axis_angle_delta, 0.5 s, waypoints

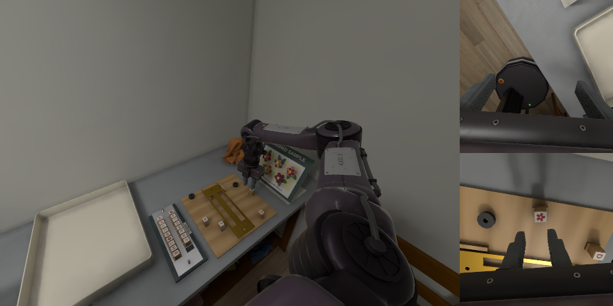R 425 -561 81, 0 0 -100, -100 -5 0, 30. L 444 266 292, 0 0 -100, 67 -75 0, 110. Base. Camera 113 -68 668, 54 -61 -58, -75 -66 0

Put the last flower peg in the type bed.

right position: -0.6 -1.8 -1.1; rotation: 0.02 0.00 -1.00 3.9
left position: 0.0 0.0 0.0
base: 0.0 0.0 0.0
